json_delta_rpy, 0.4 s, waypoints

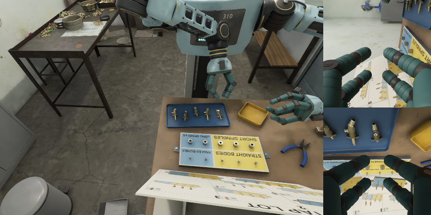R 349 22 103, 59 14 -80, -12 99 8, 17, tips 19 -17 131, 19 17 131, -19 17 131, -19 -17 131. L 442 173 130, 13 -99 0, 0 0 -100, 15, tips 19 16 131, 19 -16 131, -19 -16 131, -19 16 131. Base. Camera 845 -124 567, -67 -11 -74, -10 99 -6

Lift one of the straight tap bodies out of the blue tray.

{"right": {"position": {"x": 14.1, "y": 5.4, "z": -57.9}, "rotation": {"roll": -4.1, "pitch": -2.4, "yaw": 6.9}, "thumb": {"thumb_x": 0.0, "thumb_y": 0.3, "thumb_z": 0.1}, "index": {"index_x": 0.0, "index_y": 0.4, "index_z": 0.1}, "middle": {"middle_x": 0.0, "middle_y": 0.3, "middle_z": 0.1}, "ring": {"ring_x": 0.0, "ring_y": -0.3, "ring_z": 0.1}}, "left": {"position": {"x": 0.0, "y": -1.5, "z": 0.4}, "thumb": {"thumb_x": 0.0, "thumb_y": -0.8, "thumb_z": 0.3}, "index": {"index_x": 0.0, "index_y": -0.3, "index_z": 0.1}, "middle": {"middle_x": 0.0, "middle_y": -0.4, "middle_z": 0.1}, "ring": {"ring_x": 0.0, "ring_y": -0.5, "ring_z": 0.3}}, "base": {"forward": -0.1, "left": 0.1, "turn_left": 0.0}}
